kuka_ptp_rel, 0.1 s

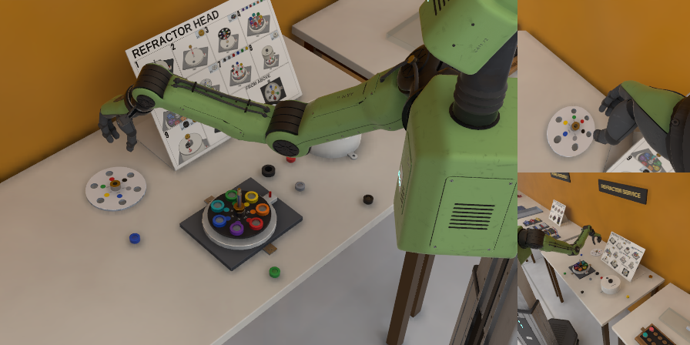R joints 41 21 63 -72 27, 673 -396 138, 0 0 -100, 81 -59 0, 37, tips 15 21 124, 24 73 125, 6 73 125, -10 40 66. Torso joints 826. Base. Camera 311 849 1286, 4 -71 -70, -100 -6 1

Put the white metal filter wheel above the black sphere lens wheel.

PTP_REL {A1 -0.10, A2 0.08, A3 0.16, A4 -0.08, A5 0.01}
SET_base({forward 6.6, left 0.0, turn_left 0.52})
